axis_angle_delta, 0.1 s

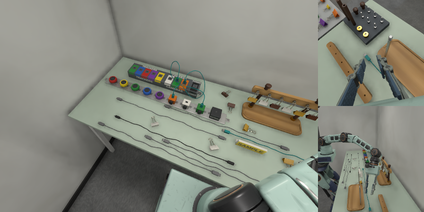R 433 -640 126, -27 -48 -83, -87 50 0, 36. Base. Camera -13 163 726, 53 22 -82, 38 -92 0

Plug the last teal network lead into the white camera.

position: -0.1 -1.5 -1.5; rotation: -0.44 0.17 0.88 9.4
base: 0.0 0.0 0.0
